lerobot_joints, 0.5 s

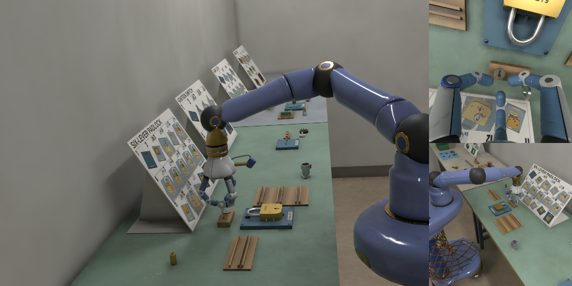R joints -97 -71 -109 84 -68 75 -53, 441 -380 43, -1 0 -100, 67 74 -1, 27, tips 0 -22 133, 18 11 133, -18 11 133. Torso joints 560. Base. Camera 707 1006 617, -18 -95 -27, -97 21 -10
{"j1.pos": -97.0, "j2.pos": -70.7, "j3.pos": -109.3, "j4.pos": 83.8, "j5.pos": -67.9, "j6.pos": 74.6, "j7.pos": -53.2, "grip.pos": 19, "thumb_x.pos": 0.0, "thumb_y.pos": -21.6, "thumb_z.pos": 132.9, "index_x.pos": 18.4, "index_y.pos": 11.0, "index_z.pos": 132.7, "middle_x.pos": -18.5, "middle_y.pos": 11.1, "middle_z.pos": 132.9, "t1.pos": 559.8, "forward.pos": 0.0, "left.pos": 0.0, "turn_left.pos": 0.0}

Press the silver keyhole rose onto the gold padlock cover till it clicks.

{"j1.pos": -96.6, "j2.pos": -70.9, "j3.pos": -111.9, "j4.pos": 85.4, "j5.pos": -68.0, "j6.pos": 71.5, "j7.pos": -52.5, "grip.pos": 19, "thumb_x.pos": 0.0, "thumb_y.pos": -21.4, "thumb_z.pos": 132.8, "index_x.pos": 19.1, "index_y.pos": 10.7, "index_z.pos": 132.4, "middle_x.pos": -18.6, "middle_y.pos": 10.8, "middle_z.pos": 132.4, "t1.pos": 558.8, "forward.pos": 0.1, "left.pos": 0.1, "turn_left.pos": 0.0}
